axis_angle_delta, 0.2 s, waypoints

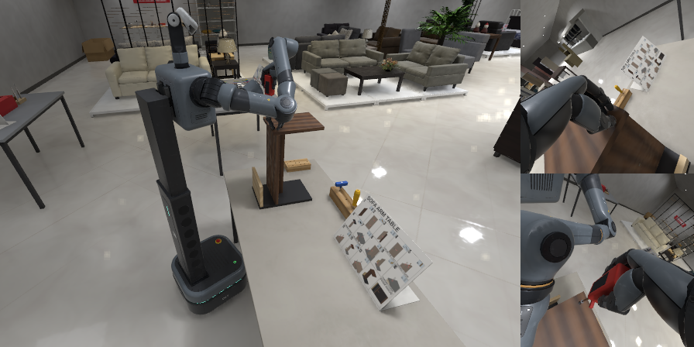R 469 -88 1402, -1 1 -100, -17 98 1, 35, tips 14 22 123, 26 72 124, 6 74 124, -14 66 121. L 401 -231 1238, 7 -10 -99, -57 81 -12, 10, tips 17 -34 124, 25 -60 124, 6 -60 125, -14 -61 120. Base. Camera -407 -1207 1799, 49 67 -56, 80 -59 -1

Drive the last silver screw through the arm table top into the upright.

right position: 0.2 -0.2 -0.5; rotation: -0.29 0.33 -0.90 0.7; gripper: 2.0; thumb: 1.3 4.6 -2.0; index: -0.3 -2.9 -1.0; middle: -0.1 -1.9 -0.6; ring: 0.0 0.0 0.0
left position: 0.0 0.0 -0.9; rotation: 0.77 0.63 0.13 0.4; gripper: 2.0; thumb: 0.1 1.1 0.2; index: 0.0 0.1 0.0; middle: 0.0 0.0 0.0; ring: 0.1 0.0 0.0
base: 0.0 0.0 0.0
